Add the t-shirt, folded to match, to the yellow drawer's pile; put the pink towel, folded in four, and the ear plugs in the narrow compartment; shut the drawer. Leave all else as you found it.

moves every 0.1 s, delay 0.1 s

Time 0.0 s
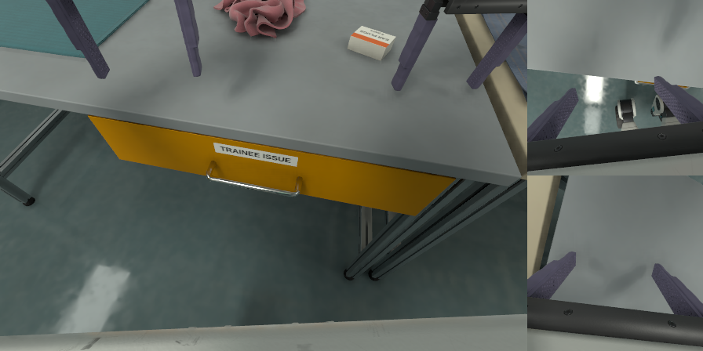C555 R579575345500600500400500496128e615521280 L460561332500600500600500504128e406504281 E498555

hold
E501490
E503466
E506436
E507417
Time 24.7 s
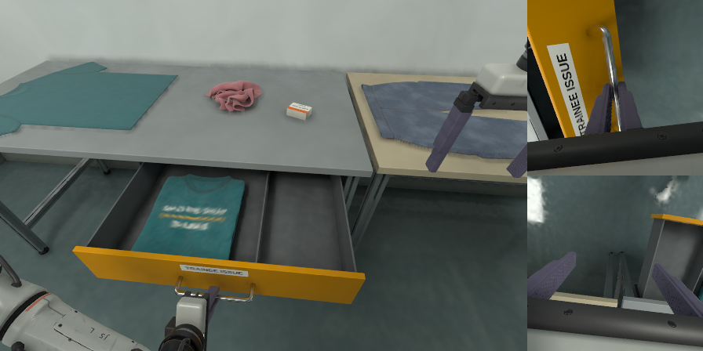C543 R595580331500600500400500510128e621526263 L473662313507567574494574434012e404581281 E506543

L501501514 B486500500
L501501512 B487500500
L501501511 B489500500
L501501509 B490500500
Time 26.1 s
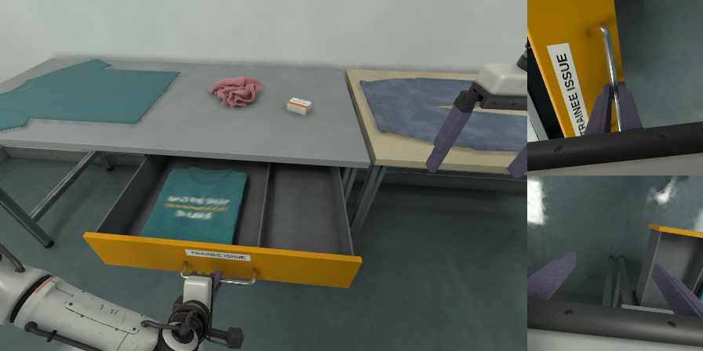C543 R595580331500600500400500510128e621526262 L474662321507567574494574434012e405579282 E506543

L499500492
L499500490
L499500489
L499501489
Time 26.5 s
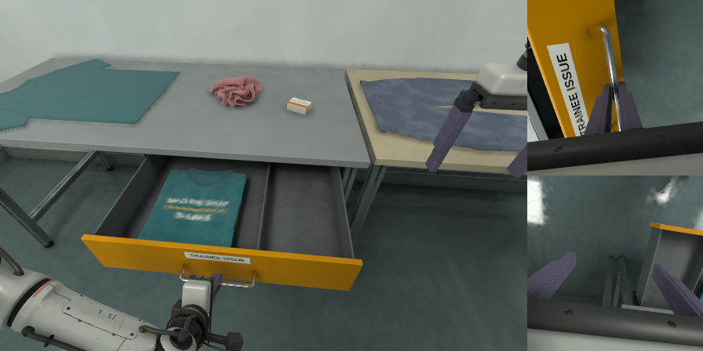C543 R595580331500600500400500510128e621526262 L473662318507567574494575434012e404580281 E506543

L499501489
L499501489
L499501491
L499501493
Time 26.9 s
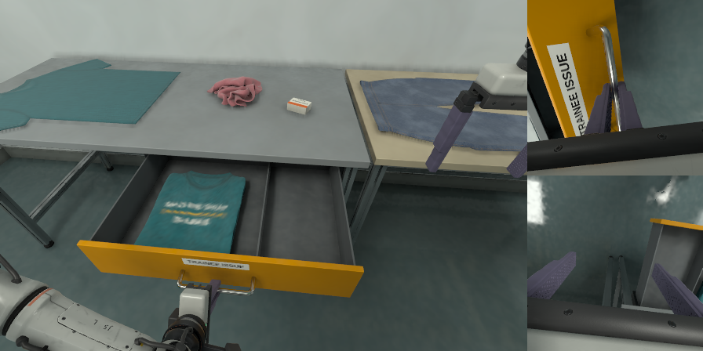C543 R595580331500600500400500510128e621526262 L473662314507566574494575434012e404581280 E506543

hold
L500501497
hold
hold
hold
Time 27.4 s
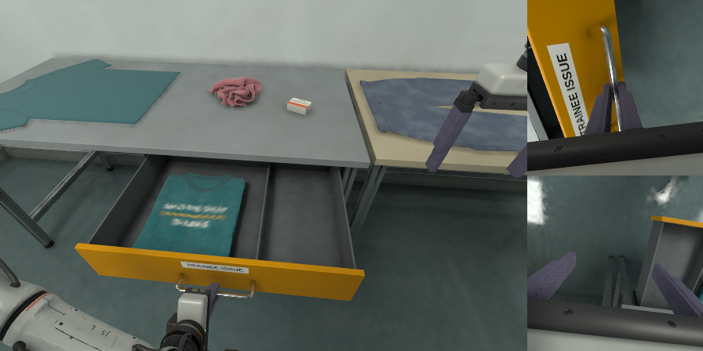C543 R595580331500600500400500510128e621526262 L473662313507566574494575434012e404582280 E506543

hold
L500501498
L500501496
L500501494
L499501492
L499501490
L499501489
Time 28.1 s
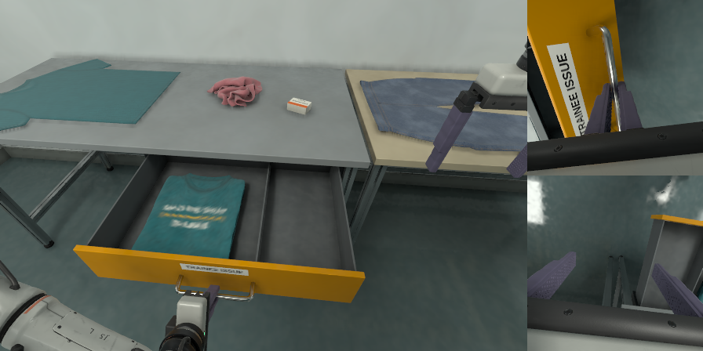C543 R595580331500600500400500510128e621526262 L473662311507566574494575434012e403583279 E506543

L499501489e501501500
L499501490
L499501490
L499501490
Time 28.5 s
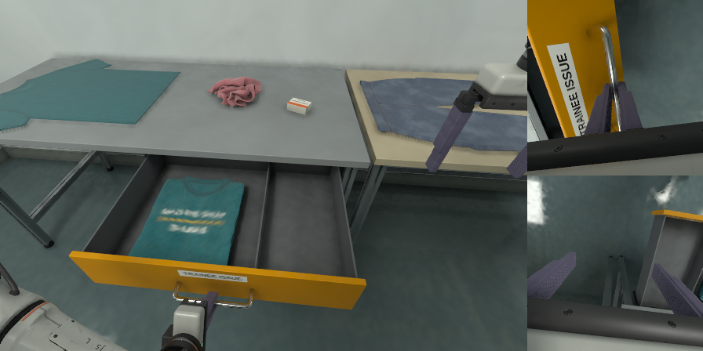C543 R595580331500600500400500510128e621526262 L472662307507566575494575434012e404584278 E506543

L499501490
L499501491
L499501493
L500501495
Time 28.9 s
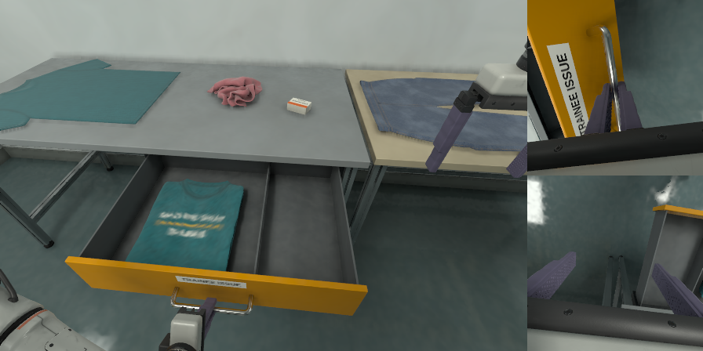C543 R595580331500600500400500510128e621526262 L472662304507566575494575434012e404585277 E506543

hold
hold
hold
E508498
E530493
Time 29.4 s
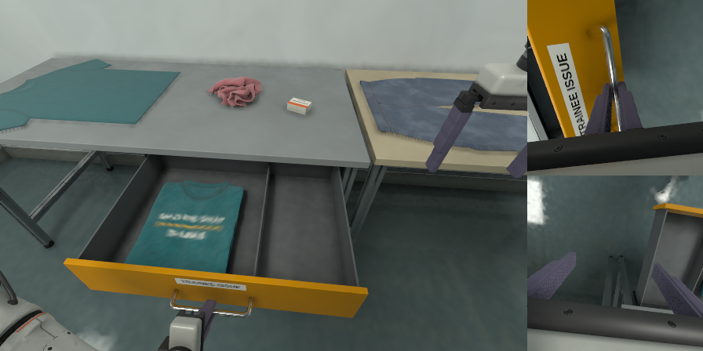C543 R595580331500600500401500510128e621526262 L472662303508566575493575434012e404585278 E506543

E563486
E596479
E620473
E631471
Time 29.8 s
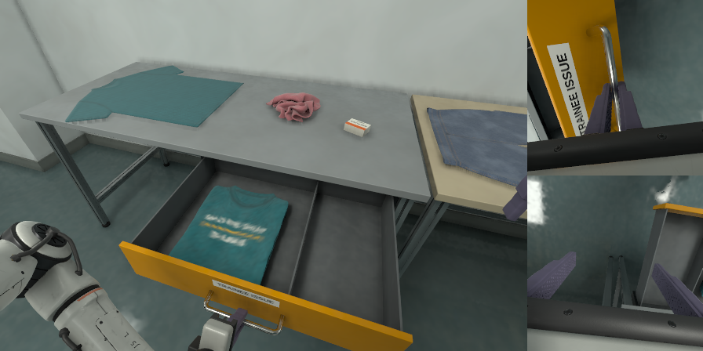C539 R626582292500600500410500544128e627528218 L501664309533566567471575440012e428587308 E526538

E626472
E606477
E573484
hold
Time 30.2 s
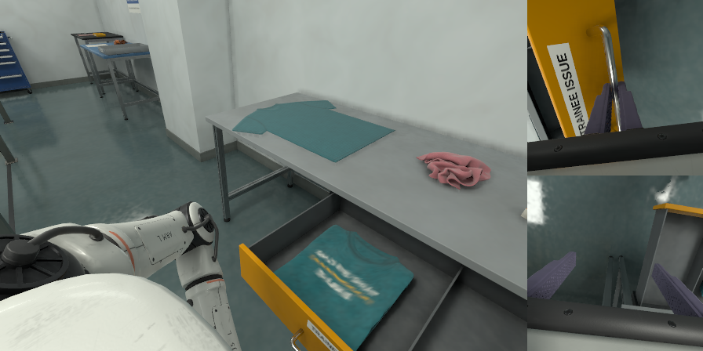C532 R643585226500600500441500581128e609531160 L541666299560566544447575461012e476590333 E554532

hold
hold
hold
hold
hold
